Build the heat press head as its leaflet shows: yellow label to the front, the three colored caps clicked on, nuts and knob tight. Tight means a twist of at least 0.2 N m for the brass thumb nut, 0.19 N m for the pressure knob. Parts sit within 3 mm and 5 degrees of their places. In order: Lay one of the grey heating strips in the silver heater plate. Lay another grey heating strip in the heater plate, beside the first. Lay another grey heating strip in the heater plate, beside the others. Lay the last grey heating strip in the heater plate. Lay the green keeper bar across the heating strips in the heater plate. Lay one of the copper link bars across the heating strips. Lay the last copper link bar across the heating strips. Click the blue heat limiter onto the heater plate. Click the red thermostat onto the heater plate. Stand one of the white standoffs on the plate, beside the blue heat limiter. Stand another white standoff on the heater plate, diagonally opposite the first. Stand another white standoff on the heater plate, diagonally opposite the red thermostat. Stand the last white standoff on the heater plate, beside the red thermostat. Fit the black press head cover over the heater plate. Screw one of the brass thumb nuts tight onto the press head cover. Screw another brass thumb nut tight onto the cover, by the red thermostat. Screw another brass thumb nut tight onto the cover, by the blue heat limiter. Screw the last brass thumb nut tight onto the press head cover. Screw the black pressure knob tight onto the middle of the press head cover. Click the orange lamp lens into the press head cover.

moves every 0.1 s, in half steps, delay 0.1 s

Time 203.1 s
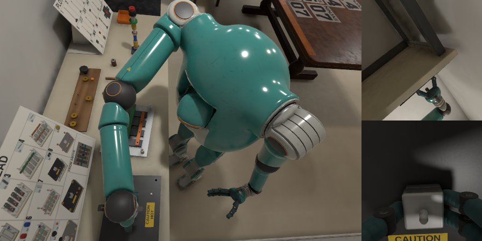C560 R480684257500600499498500600034t500476645i512527647m488527646e468614331 L575734270409484462540442429126t500575645i512426647m488426647e610672304

R499436515500502500500i500476492
R495428536
R489434560500502500500
R485448582
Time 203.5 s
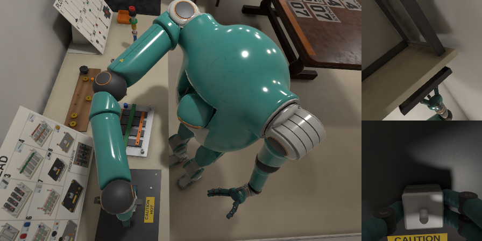C560 R479672263499600499499501600034t500476645i512527647m488527646e462610334 L575734270409484462540442429126t500575645i512426647m488426647e610672304

R484462596501502498500
R484476600501504498500
R483484604
R482490605
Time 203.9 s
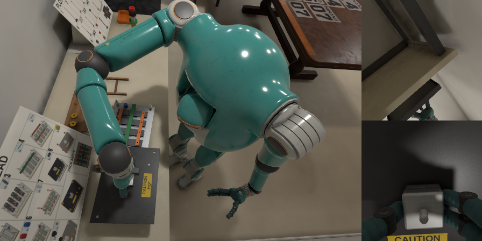C560 R475665286499600498501502600034t500476645i512527647m488527646e443608355 L575734270409484462540442429126t500575645i512426647m488426647e610672304

R482494605501502498500
R483498606501504498500
R484498604
R483498604503502499500
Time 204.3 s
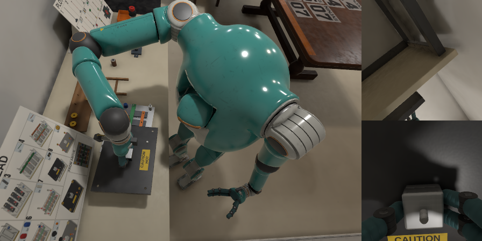C560 R471664306499600498503502600034t500476645i512527647m488527646e437608370 L575734270409484462540442429126t500575645i512426647m488426647e610672304

R483496604
R483496604501504498500
R483496602
R484498593
